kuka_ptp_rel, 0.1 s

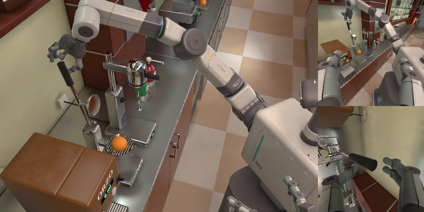R joints -32 141 24 38 -64 78 -154, 625 -629 1558, 42 -41 -81, 57 -57 59, 54, tips 0 -36 146, 12 35 147, -12 35 147. L joints 76 38 -19 99 -56 88 -109, 351 118 1629, -6 -95 -32, -100 6 0, 126, tips 0 75 145, 12 -74 147, -12 -74 147. Torso joints 426. Camera 684 276 2203, -31 -62 -72, -89 45 1

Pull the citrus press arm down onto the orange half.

R: PTP_REL {A1 0.51, A2 -0.44, A3 -0.29, A4 1.51, A5 -0.36, A6 -0.56, A7 0.84}
R: GRIP(52.0)
R: SET_thumb({thumb_x 0.0, thumb_y 5.2, thumb_z 0.0})
R: SET_index({index_x 0.0, index_y -5.0, index_z 0.0})
R: SET_middle({middle_x 0.0, middle_y -5.0, middle_z 0.0})
